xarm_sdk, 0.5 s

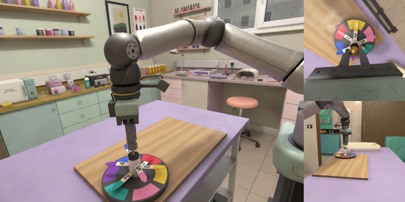R 439 -373 127, 0 0 -100, 68 73 0, 27. Camera 673 -68 351, -69 -66 -30, -68 73 -6
arm.set_servo_cartesian([438.9, -372.8, 127.2, -179.7, 0.1, 136.9])
arm.set_gripper_position(205)

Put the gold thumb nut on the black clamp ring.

arm.set_servo_cartesian([439.2, -372.7, 120.0, -179.8, 0.1, 136.9])
arm.set_gripper_position(129)
